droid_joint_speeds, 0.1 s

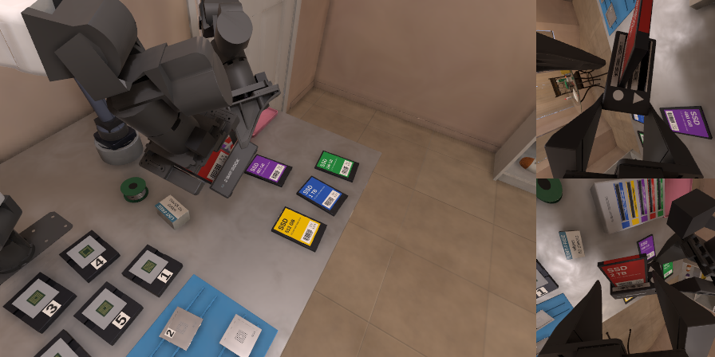R joints 35 3 92 64 68 39, 276 -35 185, 4 50 -87, -2 87 50, 75. L joints 42 -21 133 19 101 89, 323 50 155, 68 -35 -64, -48 45 -76, 59. Camera 560 -291 530, -30 59 -75, 86 51 7

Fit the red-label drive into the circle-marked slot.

[0.02, -0.26, 0.17, -0.07, 0.35, -0.39, 0.00, 0.00, 0.15, 0.00, -0.10, -0.02, 0.06, 0.34]
